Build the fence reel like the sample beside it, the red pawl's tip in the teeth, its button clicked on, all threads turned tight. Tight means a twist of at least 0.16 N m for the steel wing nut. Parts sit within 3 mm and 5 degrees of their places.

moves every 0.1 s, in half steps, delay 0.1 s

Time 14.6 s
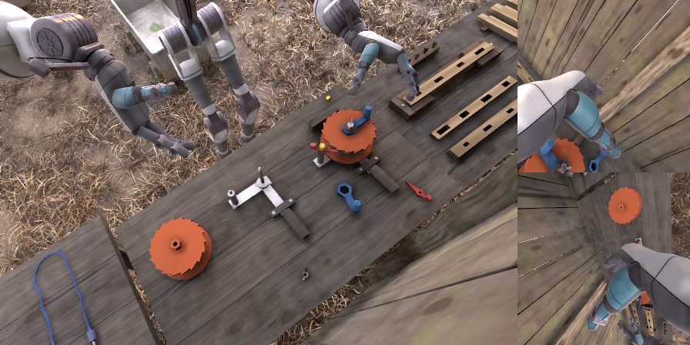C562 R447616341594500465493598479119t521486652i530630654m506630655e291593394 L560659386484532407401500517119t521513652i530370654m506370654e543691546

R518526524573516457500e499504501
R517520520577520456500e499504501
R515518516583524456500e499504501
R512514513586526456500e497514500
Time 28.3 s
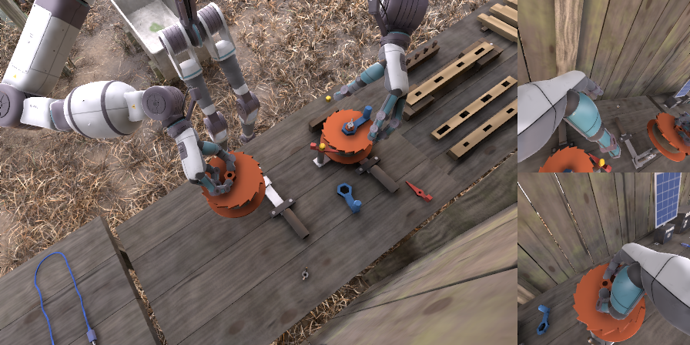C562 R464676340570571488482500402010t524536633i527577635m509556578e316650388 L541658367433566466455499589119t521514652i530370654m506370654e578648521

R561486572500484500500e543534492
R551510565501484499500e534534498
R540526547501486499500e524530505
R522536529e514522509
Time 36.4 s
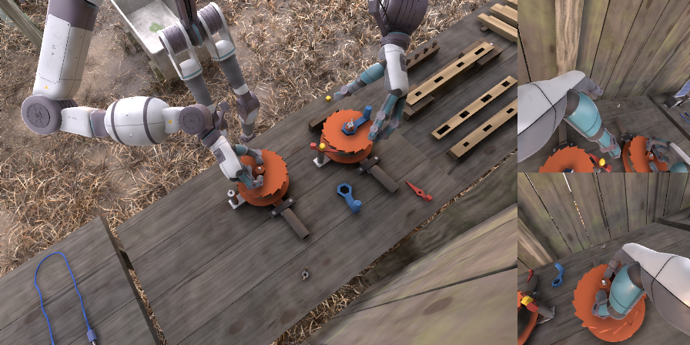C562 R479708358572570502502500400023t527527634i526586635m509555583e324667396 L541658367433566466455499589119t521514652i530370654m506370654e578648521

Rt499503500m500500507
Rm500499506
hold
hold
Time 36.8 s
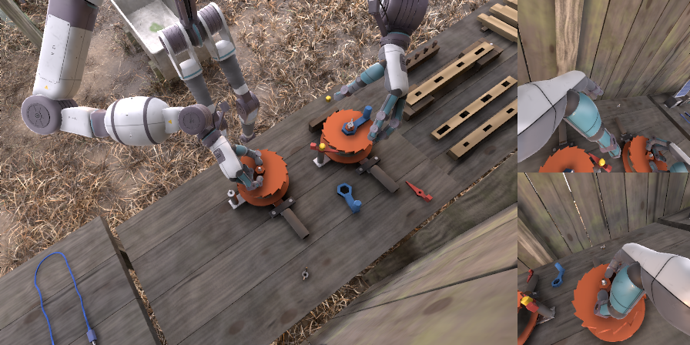C562 R479708358572570502502500400020t525530633i525586635m509555591e324667396 L541658367433566466455499589119t521514652i530370654m506370654e578648521

R494478500 L495508518500494500500
R493454498 L492518541500488500500
R504440496500506503500e510486479 L488528562500484500500
R526442492501512504500e541506474 L484534576500480500500
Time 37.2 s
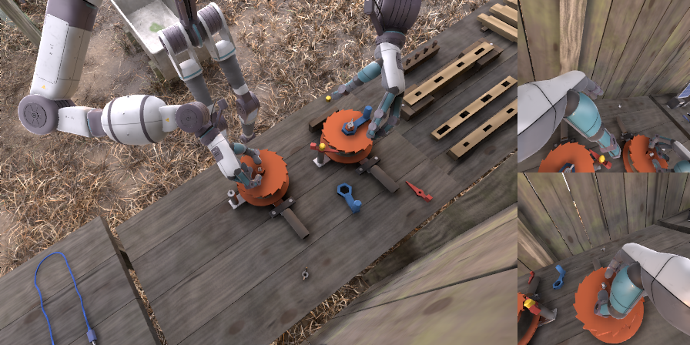C562 R478703357572570502502500400019t525531633i525586635m509554593e323665395 L540660371434566463451499587119t521514652i530370654m506370654e578648526

R560460481501520507500e590542475 L483540586500478500500
R590486472503526509500e633568480 L481546593501476501500
R605510468503526509500e652570487 L481544593501474501500
R608522468500524508500e651558493 L481540590500476500500
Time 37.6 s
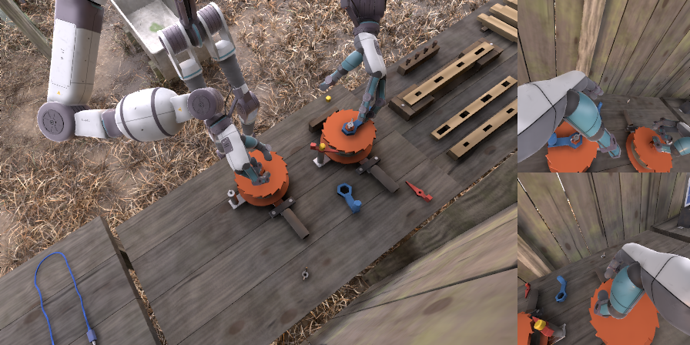C562 R489695354568573494489502401019t525531633i525586635m509554593e340673390 L536668389442566453436499577119t521514652i530370654m506370654e576650547

R605530468500524508500e651546498 L482536579500480500500
R605532468501524510500e654536504 L483532566500482500500
R607532467501526510500e655524508 L488524548500488500500
R608534468500526508500e653512511 L492516532500492500500
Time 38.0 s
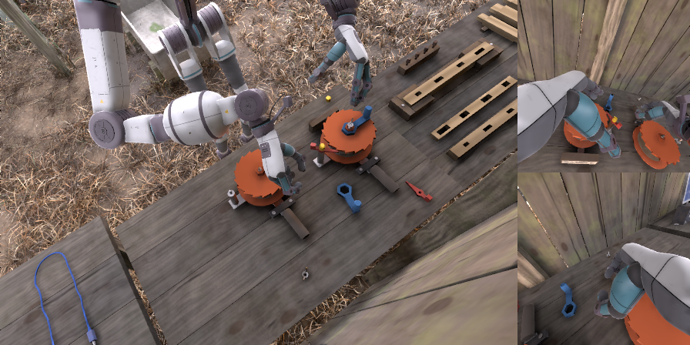C562 R511701346562577484472502404019t525531633i525586635m509554593e373683389 L533676406451566443424500565119t521514652i530370654m506370654e570652565

R607534469500526508500e648502513 L497510517501496501500
R600534471501524507500e641494517
R583538473501520507500e618490519
R564540477500514506500e590488519 L499498499500500500500
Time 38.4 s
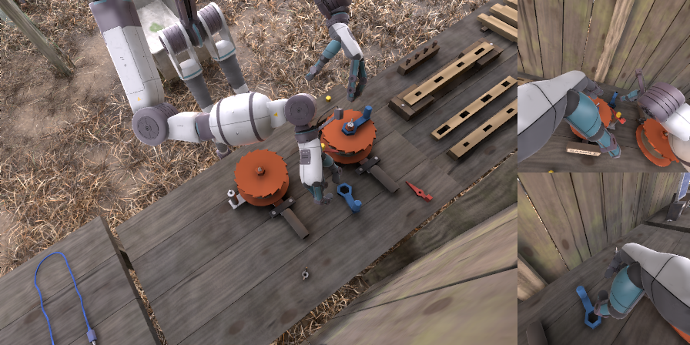C562 R533708339553581475455502411019t525531633i525586635m509554593e404683392 L532678411453566441422499562119t521514652i530370654m506370654e568652570

R540540484e556494515
R523532489e528498509
R509522494499502499500
L500500500
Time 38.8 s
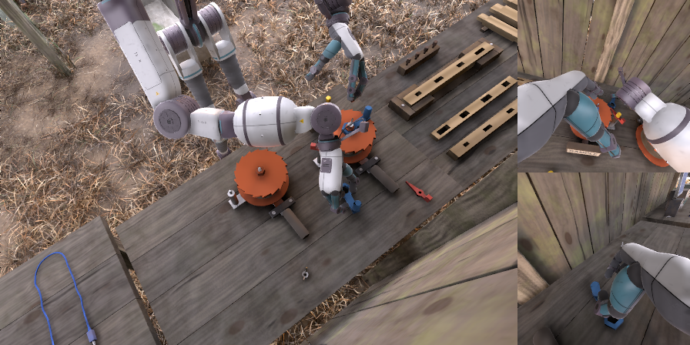C562 R543716335549582472449501414019t525531633i525586635m509554593e418682396 L532678411453566441421499562119t521514652i530370654m506370654e568652570

hold
hold
R510512493
R520524486
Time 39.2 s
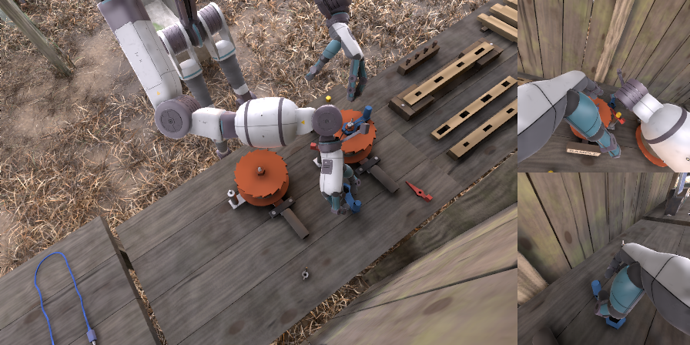C562 R544717335549582471449501414019t525531633i525586635m509554593e418682396 L532678411453566441421499562119t521514652i530370654m506370654e568652570

R524528485500500503500
R523522486
R514512492
hold
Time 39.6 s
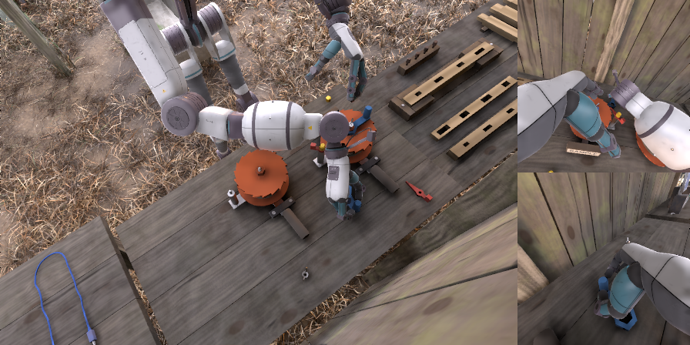C562 R548722332548583471449500414019t525531633i525586635m509554593e424681397 L532678411453566441421499562119t521514652i530370654m506370654e568652570

R499500501
hold
Ri500498500
Rt500504500i501495500
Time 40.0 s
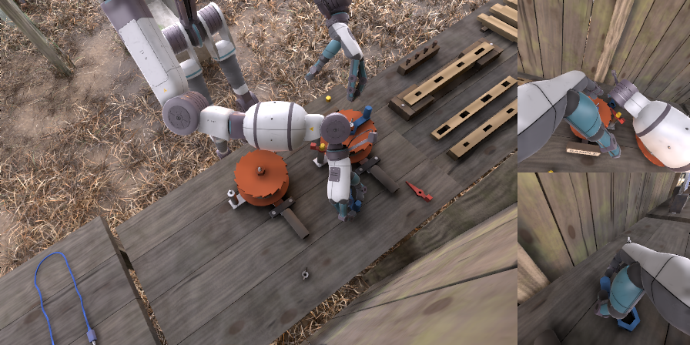C562 R549723332548583471448500414019t525531633i525586635m509554593e424680398 L532678411453566441422499562119t521514652i530370654m506370654e568652570

hold
Rt500504500i501495500
Ri500495500
Rt499502500i500495500
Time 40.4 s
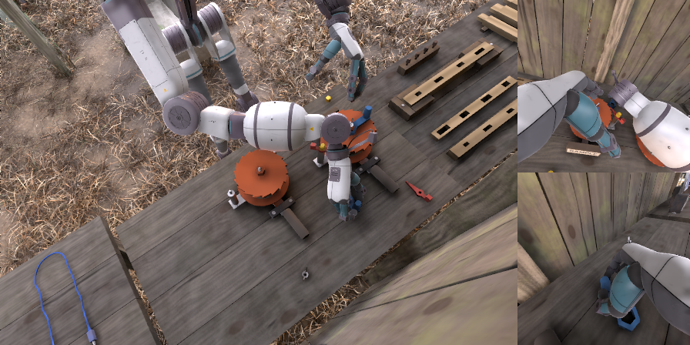C562 R549723332548583471448500414013t525534633i526581635m509554593e424681398 L532678411453566441422499562119t521514652i530370654m506370654e568652570

Rt499502500i500495500
Rt500503500i501495500
Rt500499500i500499500
Rt500501499i500498499m500500499
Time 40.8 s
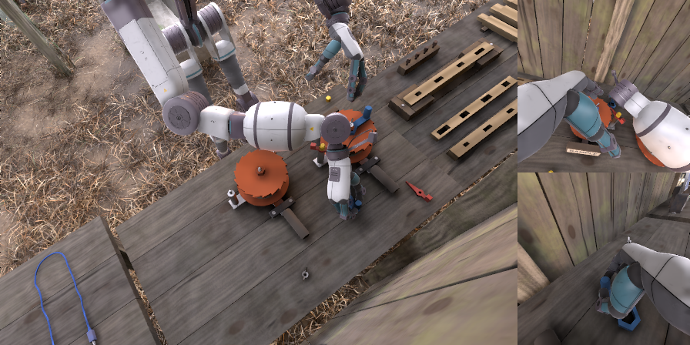C562 R549723332548583471448500414008t524536634i526576636m509554593e424680398 L532678411453566441421499562119t521514652i530370654m506370654e568652570

Rt501503498i501497498m500499496
Rt501505497i501496497
Rt501506498i501494498m500500496
Rm500500496
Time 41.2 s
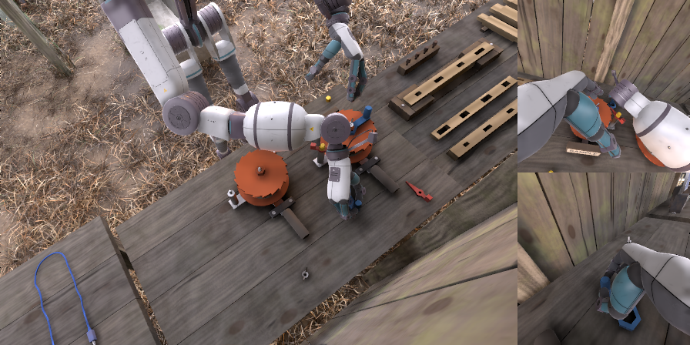C562 R549723332548583471448500414007t524537633i527575635m509554590e424681398 L532678411453566441421499562119t521514652i530370654m506370654e568652570

Rm500500496
Rm500500496
Rm500500496
R500498500
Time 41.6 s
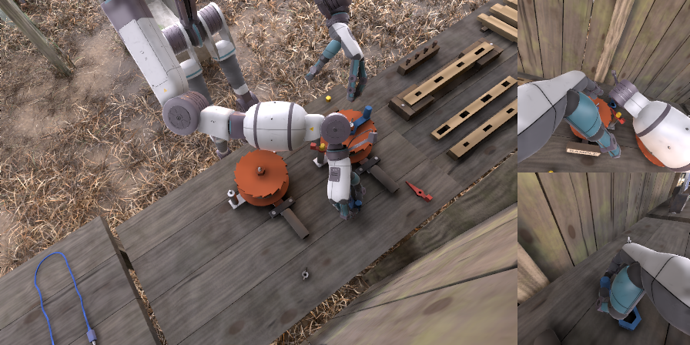C562 R549723332548583471448500414007t524537633i527574635m509554585e424681398 L532678411453566441422499562119t521514652i530370654m506370654e568652570

R499484501m500500496
R497468503500498500500
R494462503500492500500e479494481
R489464503500486500500m500502498e465494475
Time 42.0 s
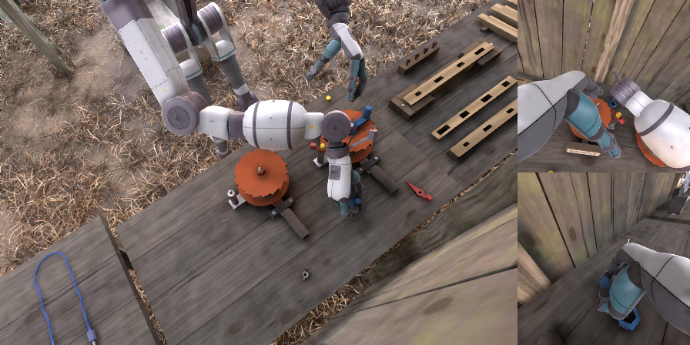C562 R549719332549583471449500414007t524537633i527574635m509554580e424680397 L532678411453566441422499562119t521514652i530370654m506370654e568652570

R483462505500476500500e447496471
R477456511501468499500e430494468
R469458514503460500500
R464460518501454501500
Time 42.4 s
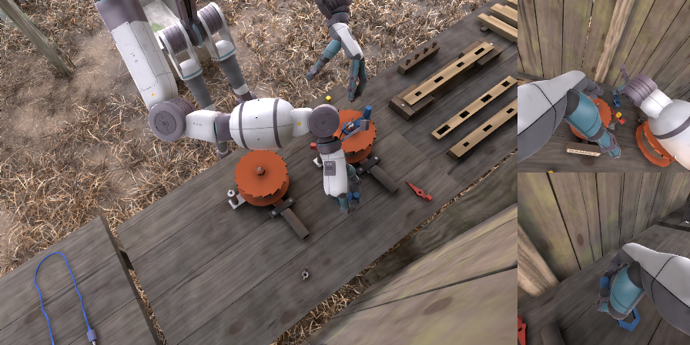C562 R545711334553582479464500407008t524537633i527574635m509556579e413679391 L532678411453566441422499562119t521514652i530370654m506370654e568652570

R454462525500450500500
R444460532501450499500e383474460
R433458537501450499500e379464458
R430458540501448499500e380456462
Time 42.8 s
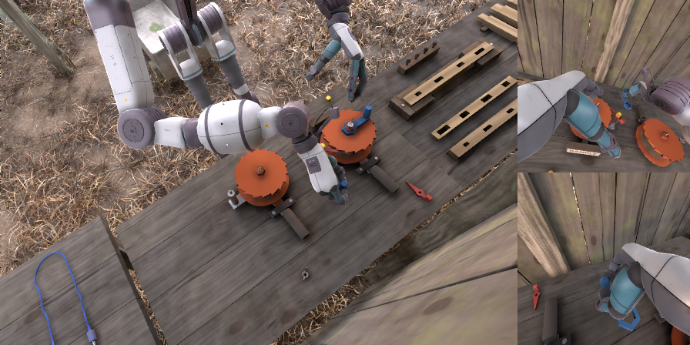C562 R536702340556583498498499400008t524537633i527574635m509556579e391676382 L532678411453566441422499562119t521514652i530370654m506370654e568652570

R433464540503448500500e387450467
R439464534503450500500e400442468
R441468534503450500500e410438470
R441468534503448500500
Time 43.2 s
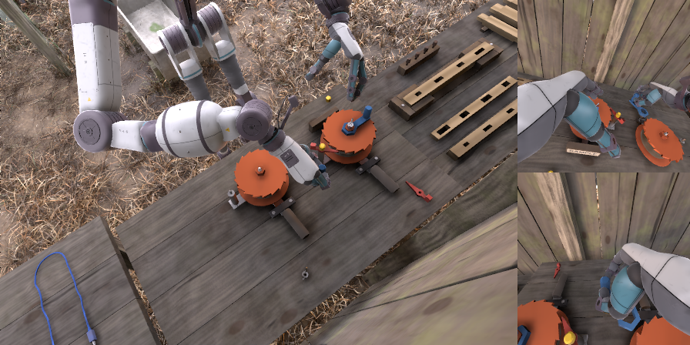C562 R521694350552583518535499406008t524537633i527574635m509556578e368665375 L532678411453566441422499562119t521514652i530370654m506370654e568652570

R434466538503448500500
R429464541503450500500
R434474541503450500500
R443484536503450500500
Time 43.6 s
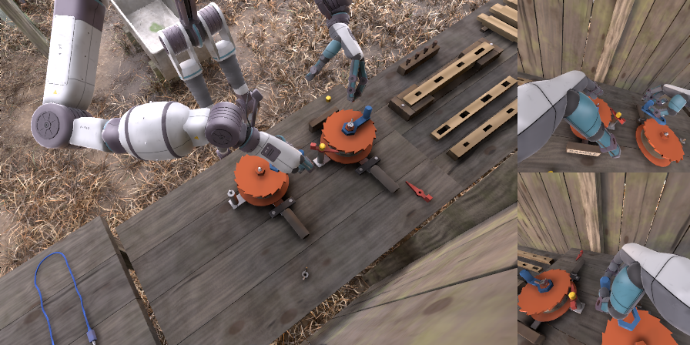C562 R507687359542583536567499426008t524537633i527574635m509556578e351651370 L532678411453566441422499562119t521514652i530370654m506370654e568652570

R456498526503452500500
R467510518503454500500
R477526514503464500500
R483540511503478500500
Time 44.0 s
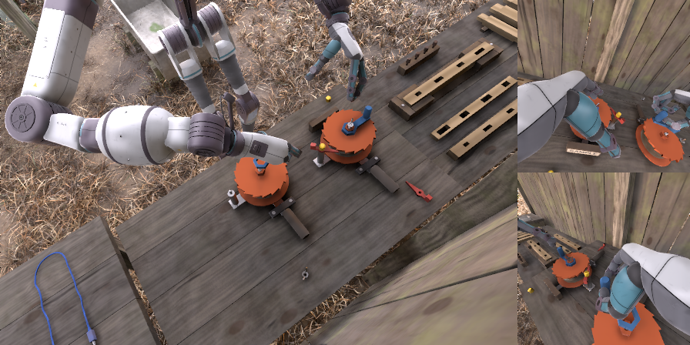C562 R496687366526583549589499454008t524537633i527574635m509556578e344644369 L532678411453566441421499562119t521514652i530370654m506370654e568652570

R490544507503488500500
R494534503
R499520501
hold
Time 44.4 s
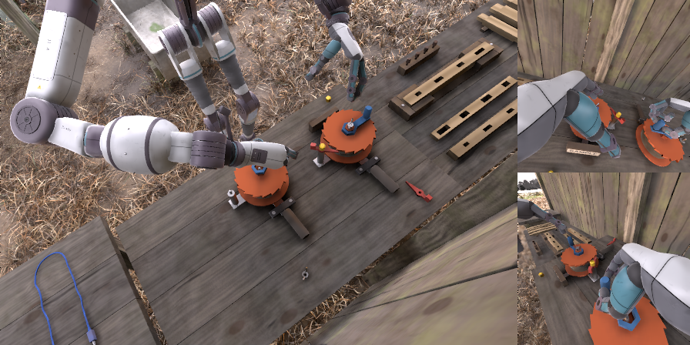C562 R493695368521583552593499464008t524537633i527574635m509556578e344647370 L532678411453566441422499562119t521514652i530370654m506370654e568652570

hold
hold
R501504501496500504500e503490494
R503506503490500507500
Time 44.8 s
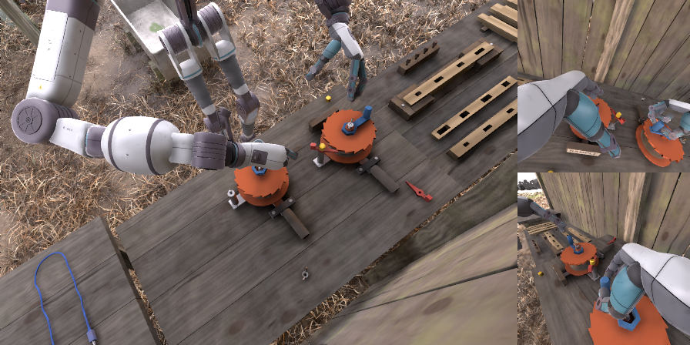C562 R493696368521583552593499464008t524537633i527574635m509556578e345648370 L532678411453566441422499562119t521514652i530370654m506370654e568652570

R504506501490500507500
R503508503493500507500
hold
R500500500
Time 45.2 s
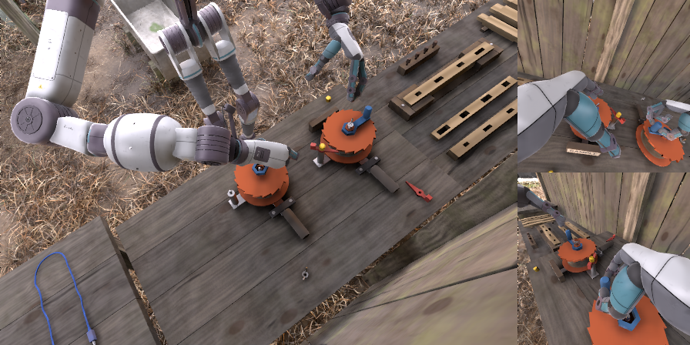C562 R493698368517587547593502464008t524537633i527574635m509556578e346646369 L532678411453566441421499562119t521514652i530370654m506370654e568652570

R499506499
R499508499
hold
R499502499
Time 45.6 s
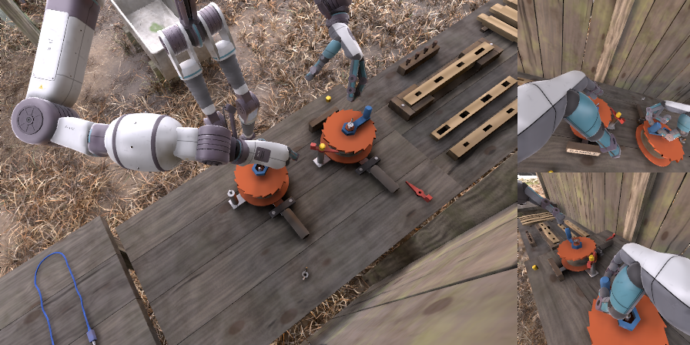C562 R493699368516587547593502464008t524537633i527574635m509556578e346646369 L532678411453566441422499562119t521514652i530370654m506370654e568652570

R499502499
hold
R499500499501500496500
R497498497503500494500
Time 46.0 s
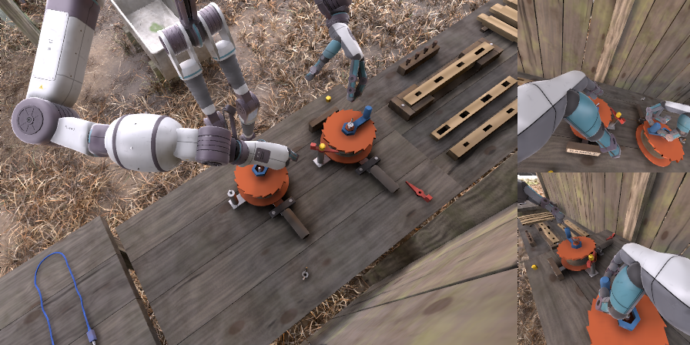C562 R493699368516587547593502464008t524537633i527574635m509556578e346646369 L532678411453566441422499562119t521514652i530370654m506370654e568652570

R496500499504500493500
R497502500503500494500
R499504501503500497500
hold
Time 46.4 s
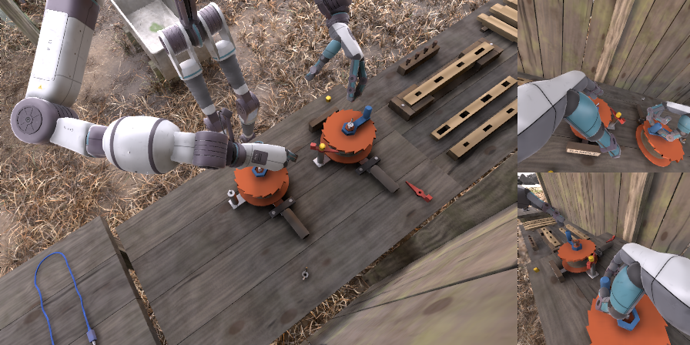C562 R493699368520585549593499463008t524537633i527574635m509556578e344647370 L532678411453566441422499562119t521514652i530370654m506370654e568652570

hold
hold
R500504500499500501500
R500510500496500501500
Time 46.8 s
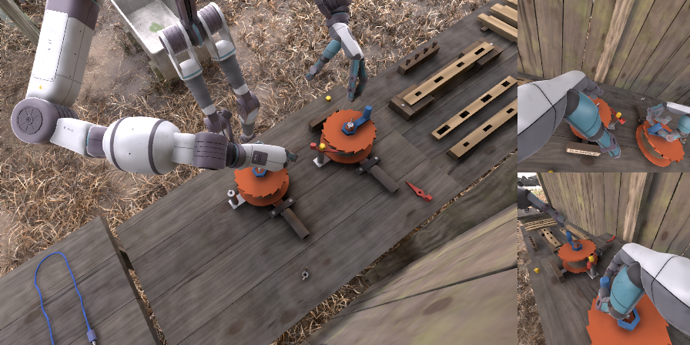C562 R493699368521585549593498464008t524537633i527574635m509556578e344648370 L532678411453566441422499562119t521514652i530370654m506370654e568652570

R500510500
R499508501
R499506501
R499504501500498500500
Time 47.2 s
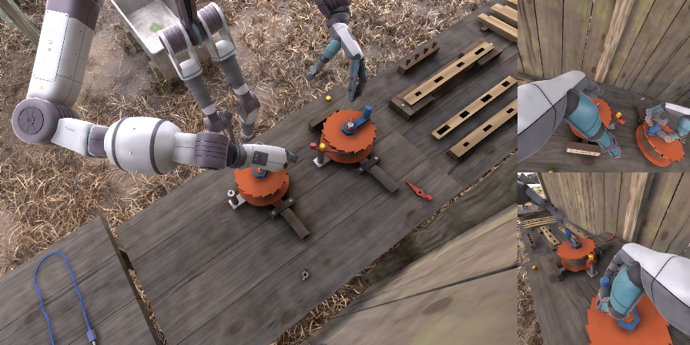C562 R493701368520586548593498464008t524537633i527574635m509556578e345648371 L532678411453566441421499562119t521514652i530370654m506370654e568652570

hold
R500500500500498500500
hold
hold
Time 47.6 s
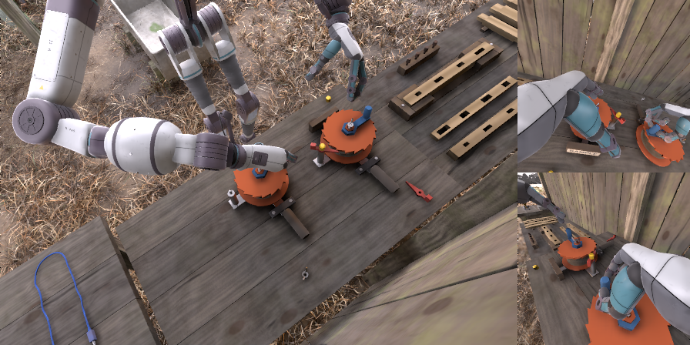C562 R492701368520585548594498465008t524537633i527574635m509556578e345648371 L532678411453566441422499562119t521514652i530370654m506370654e568652570

Rt501504499i501496498
Rt500501500i500498499
Rt500499500i500501500
hold
Rt500499500i500501500
Rt500499500i500501500
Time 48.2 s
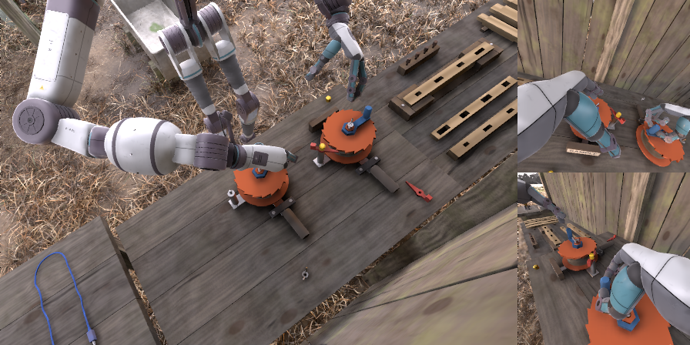C562 R493701368520586548594498465010t524535633i527576636m509556578e345648371 L532678411453566441421499562119t521514652i530370654m506370654e568652570

Rt500497500i499503500
Rt500493500i499509499m500499504
Rt500495500m500498508
Rt500498500i500505500m500498509
Rt500502500i500501500m500499509
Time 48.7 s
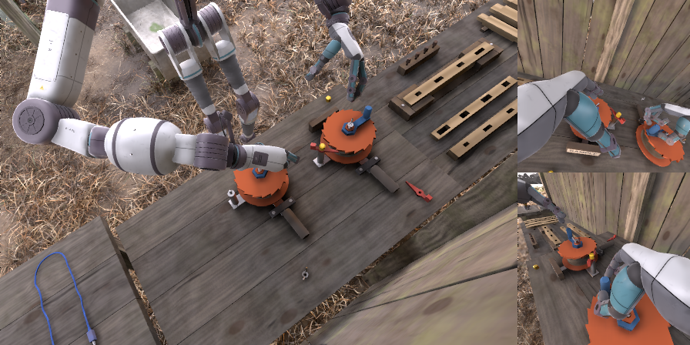C562 R493701368520586548594498465019t524530633i526584635m509554584e345648371 L532678411453566441422499562119t521514652i530370654m506370654e568652570

Rm500500506
Rt500502500m500501504
Rm500501502
hold
Rm500500501
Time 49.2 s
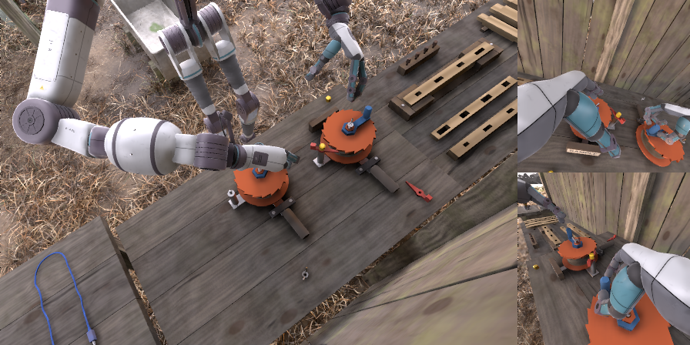C562 R493701368520586548594498465017t524532633i526584635m509554592e345648371 L532678411453566441421499562119t521514652i530370654m506370654e568652570

Li499500500m500508500
Li496500500m500539493
Li493500499m501567467
Li493500499m502563446
Lm502535452
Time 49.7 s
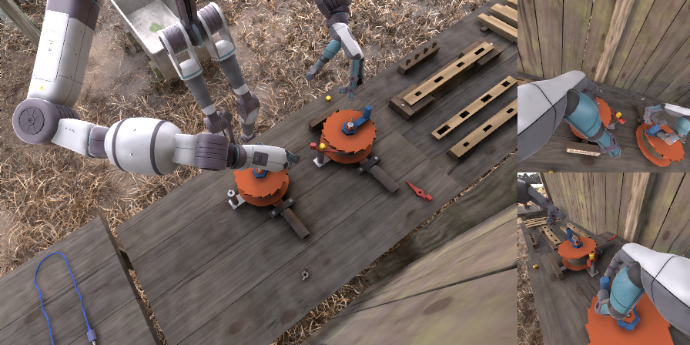C562 R493701368520586548594498465017t524532633i526584635m509554593e345648371 L532678411453566441421499562096t521514652i525371653m507425636e568652570

hold
Lm501503491
Lm500501494
hold
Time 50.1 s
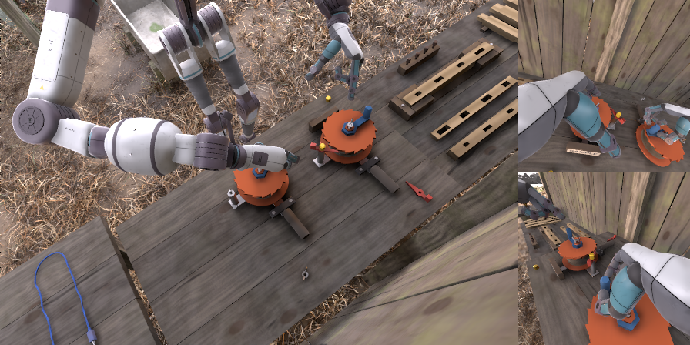C562 R493701368520586548594498465017t524532633i526584635m509554593e345648371 L532678411453566441421499562085t521514652i522371653m508446597e568652570

hold
Lm500500499
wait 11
R496482493 L512506486503494500500t500497501i500510502
R488462481 L525512474506486500500t500494501i500514502
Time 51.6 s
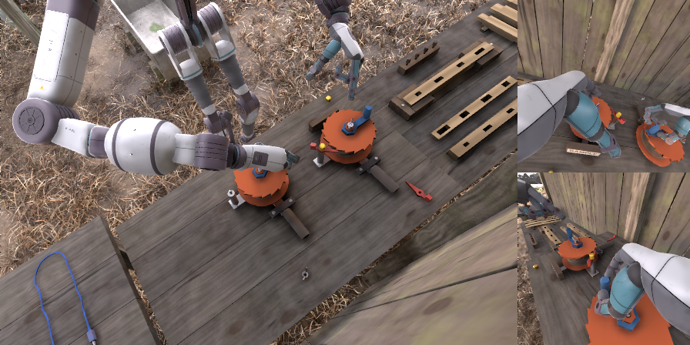C562 R492701368520586548594498465017t524532633i526584635m509554593e345648371 L532678411453566441421499561085t521514652i522371653m508446593e568652570

R474454470503506500500 L533516462508480500500t500491501i500515501
R460458461506512497500 L540520455510476499500t500489500i500512500
R439466448507518493500e436466512 L549524444513472499500t500489500i500510500
R425472439510522493500e425462520 L555526439514468497500t500489500i500510496
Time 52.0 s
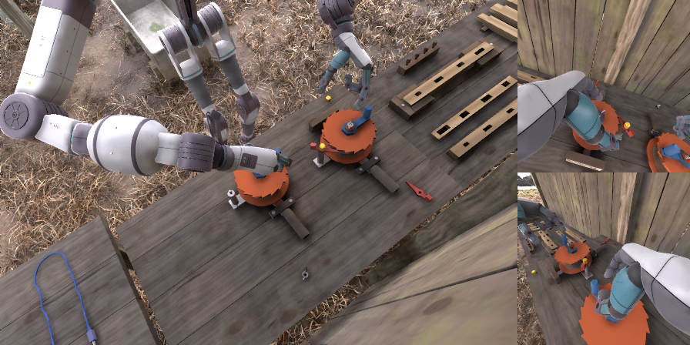C562 R486692361524584549591498459017t524532633i526584635m509554593e339644371 L541682402462570439413495548065t522502653i522389654m508446593e566661561

R418476435511524492500e423464527 L558528433516466496500t500489500i501511491
R415478435511524492500e426462530 L561526430516466496500t500490500i502510486
R414482433511524492500e429462530 L561532430516464499500t500490494i502509484
R415478432511526492500 L563528430516464499500t501489486i502509489
